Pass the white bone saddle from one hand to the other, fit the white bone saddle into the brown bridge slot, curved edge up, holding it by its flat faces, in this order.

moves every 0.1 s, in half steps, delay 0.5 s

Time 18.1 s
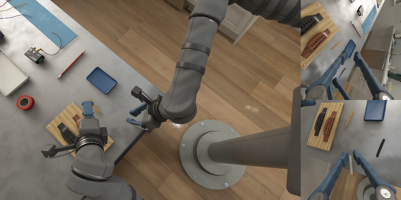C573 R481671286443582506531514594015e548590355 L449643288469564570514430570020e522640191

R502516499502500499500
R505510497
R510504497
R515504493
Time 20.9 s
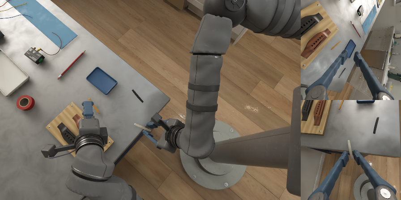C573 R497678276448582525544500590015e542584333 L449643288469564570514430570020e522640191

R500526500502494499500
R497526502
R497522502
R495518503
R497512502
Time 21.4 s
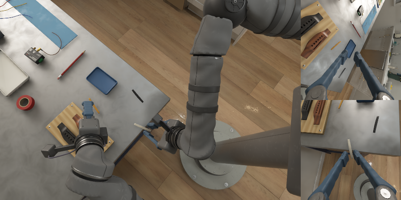C573 R497678276448582525543500590015e542584332 L449643288469564570514430570020e522640191

hold
hold
hold
R500500500500500500485
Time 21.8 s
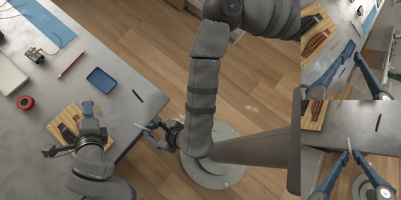C573 R497682276448582524541499591015e541586332 L449643288469564570514430570020e522640191

hold
hold
hold
hold
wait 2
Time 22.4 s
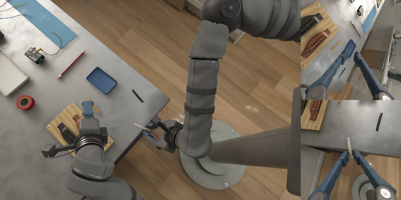C573 R496683276448582524541499591015e541587332 L449643288469564570514430570020e522640191

hold
R493482504498500501500 L496500500
R483462510496500500500 L493498500
R461442521488498503500 L488498500502500499500
R440432529478496506500 L487498501
R422432533467492511500 L484498500
R409436536459490513500 L483498503503500501500
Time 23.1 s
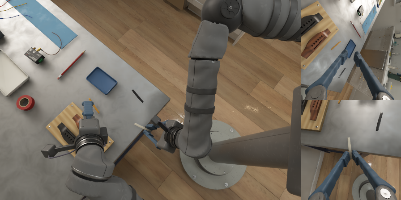C573 R496683276448582524541499591007e541587332 L449643288469564570514430570020e522640191

R403440537453490514500 L483500503
R399444537451490515500 L484502505503500501500
R398444540451490515500e548546604 L484502505
R400444539451490515500e547548586 L487504505
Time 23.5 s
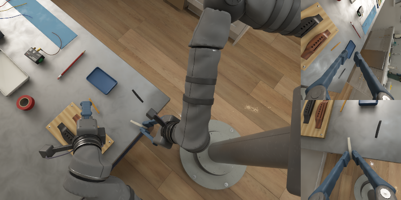C573 R492676279447582519540505591007e543584339 L447643288469564571514430570020e522639192

R403446537452490517500e542548570 L488504507
R410450533455492515500 L491506508
R421456531460492515500 L492506507502500499500
R432460527466494513500 L492506507
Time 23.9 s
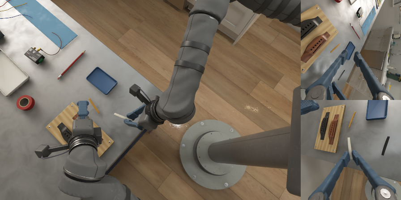C573 R477666284441581497535528589007e549587358 L445643289469563572514429569020e521638193

R445470521473494509500 L495506508
R456476517479496508500 L495506508
R471484510487498505500 L497506507
hold
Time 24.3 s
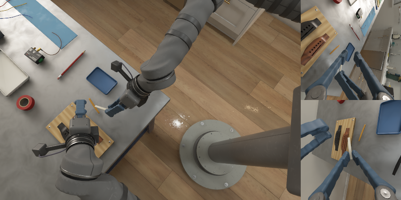C573 R461657290436573474528553580007e555594370 L443643290469562572514428568020e521638195

L499502503
hold
hold
L496510509497500499495
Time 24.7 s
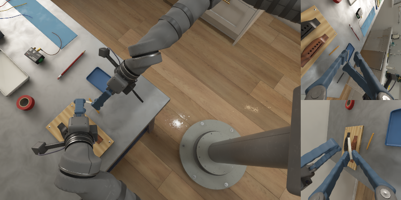C573 R452652293434564461522566571007e558599373 L442644291470562572514428568020e521638196

L491518517496502500500
L488524526495502499500
L488526526495502499500
L488522523
L491518517
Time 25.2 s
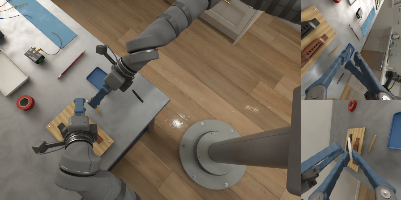C573 R450651294433562459521569569007e558600373 L441645292470562572514428568020e521638196

L496512512
hold
L499502503
hold
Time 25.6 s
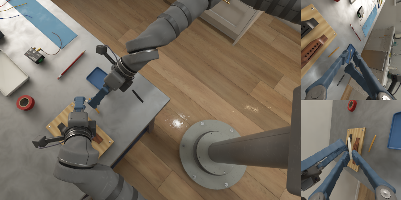C573 R450651294433562459521569569007e558600373 L440648295471564571514429569015e520637200

L500500500500500500485
hold
hold
hold
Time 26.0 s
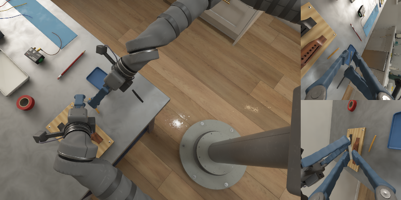C573 R450651294433562459521569569007e558600373 L439650297471565571515430570015e519636202

hold
hold
hold
hold
R500500500500500500519
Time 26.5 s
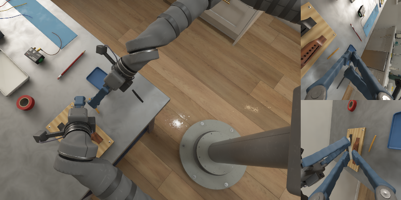C573 R450651294433562459521569569007e558600373 L439650297471565571514430570002e519636203

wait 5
R508494505
R519484512
R532472525
R542464535
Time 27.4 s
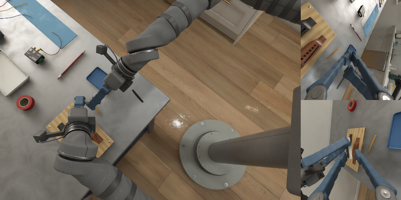C573 R450651294433562459521569569026e558600373 L439650297471565571515430570002e519636203

R544464542e539472549 L499502498497502502500
R541468541 L499506494492504502500
R534474538 L499512487484510505500
R527480533 L500520481476516507500
R518486526 L499524475468520510500
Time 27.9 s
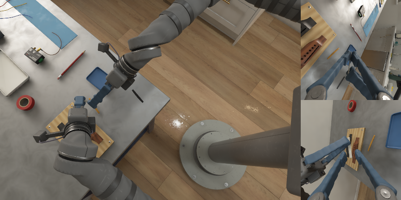C573 R452649296433562459521569570026e560599376 L439650297471565571515430570002e519636203

L500530472464524510500
L498530469461524512500
L498532466460526510500
L498532466458526511500
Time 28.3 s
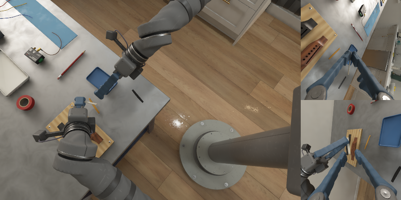C573 R459643302433562459521569569026e566596383 L439651296472567569517433572002e519635202

L498532466458526511500
L498532466459526513500e483452506
L498532466461526512500
L498532466462526511500
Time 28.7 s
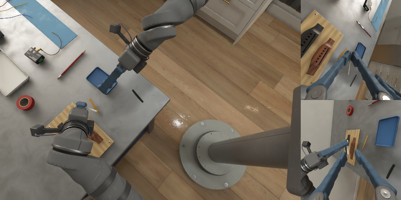C573 R461642305433562459521569569026e568595386 L438655292475577559529448580002e515629202

L499534471464524510500e487458510
L498534473467520508500e490464511
L498534478472518508500
L498534480478514506500
